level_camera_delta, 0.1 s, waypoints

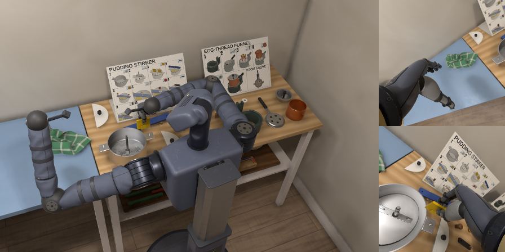R -143 1353 1320, 0 100 2, -33 -2 94, 3, tips 15 38 124, 24 55 125, 7 55 126, -10 42 56, -22 42 51. L -502 1188 1047, 0 100 0, 45 0 -89, 96, tips 15 12 123, 21 -106 124, 4 -106 125, -13 -107 122, -28 -104 102. Base. Camera 1520, 4 72 69, 100 -6 0

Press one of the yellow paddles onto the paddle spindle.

R477496458499505500497t501512496i498495498m499495497r500500500l500500500 L501500500 B500500500
